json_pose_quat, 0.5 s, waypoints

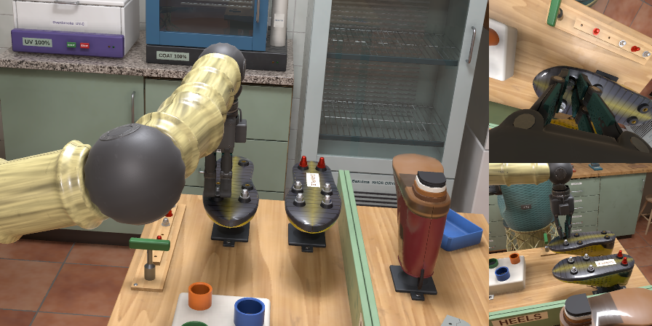R 623 155 178, 0 1 -100, -4 100 1, 17. Camera 686 -1071 763, -1 92 -40, 100 3 5
{"arm": {"position": [0.623, 0.155, 0.178], "rotation": [0.002, -0.022, 1.000, 0.005], "gripper": 0.017}}

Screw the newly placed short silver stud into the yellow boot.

{"arm": {"position": [0.623, 0.154, 0.178], "rotation": [0.002, -0.372, 0.928, 0.001], "gripper": 0.007}}
